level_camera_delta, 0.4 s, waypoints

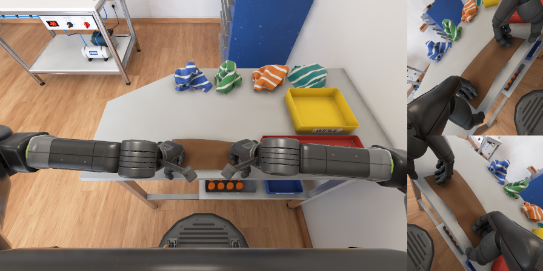R 112 533 215, 6 99 -15, -34 16 93, 40, tips 15 19 124, 21 74 125, 4 74 125, -13 75 122, -27 77 109. L -90 533 210, -6 99 -16, -34 -17 -93, 40, tips 15 -20 124, 21 -74 125, 4 -74 125, -13 -74 122, -28 -76 109. Base. Head 0 55. Camera 553, 0 85 53, 100 0 0

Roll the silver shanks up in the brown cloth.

R502490499499500500501t500501500i500500500m500501501r500500500l500500500 L499490500499500500501t500499500i500500500m500500500r500500500l500500500 B500500500 E500500
